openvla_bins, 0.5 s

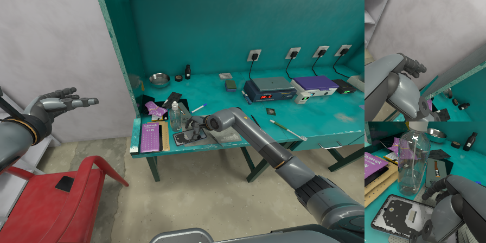R 43 56 737, -34 70 63, -21 -71 67, 46, tips 17 4 124, 27 89 125, 6 44 75, -13 40 67. L -278 -66 405, 57 -39 72, 82 26 -51, 96, tips 17 13 122, 29 -106 124, 6 -107 125, -18 -107 121. Camera 619, 0 -66 -75

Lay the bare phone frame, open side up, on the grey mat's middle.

129 131 131 128 130 131 122 128 128 128 128 128 128 128 128 128 128 128 128 128 128 128 128 128 128 255 128 128 128 128 128 128 128 128 128 128 128 128
